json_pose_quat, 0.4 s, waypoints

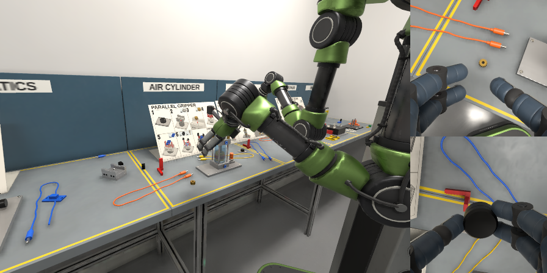R 308 -497 180, -2 -1 -100, -93 36 2, 23, tips 0 -20 145, 12 20 147, -12 20 146. L 472 52 170, 57 -21 -80, -36 -93 -1, 22, tips 0 20 146, 12 -19 147, -12 -19 147. Base. Camera 331 616 388, 25 -93 -29, -96 -26 3
{"right": {"position": [0.308, -0.497, 0.180], "rotation": [0.012, 0.564, -0.825, -0.001], "gripper": 0.023, "thumb": [0.000, -0.020, 0.145], "index": [0.012, 0.020, 0.147], "middle": [-0.012, 0.020, 0.146]}, "left": {"position": [0.472, 0.052, 0.170], "rotation": [0.055, 0.932, -0.173, 0.314], "gripper": 0.022, "thumb": [0.000, 0.020, 0.146], "index": [0.012, -0.019, 0.147], "middle": [-0.012, -0.019, 0.147]}, "base": [0.000, 0.000, 0.000]}

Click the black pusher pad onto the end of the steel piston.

{"right": {"position": [0.364, -0.392, 0.200], "rotation": [0.011, 0.669, -0.744, -0.004], "gripper": 0.008, "thumb": [0.000, -0.009, 0.141], "index": [0.012, 0.011, 0.143], "middle": [-0.012, 0.010, 0.144]}, "left": {"position": [0.481, 0.070, 0.172], "rotation": [0.054, 0.933, -0.167, 0.313], "thumb": [0.000, 0.020, 0.145], "index": [0.012, -0.019, 0.146]}, "base": [0.000, 0.000, 0.001]}
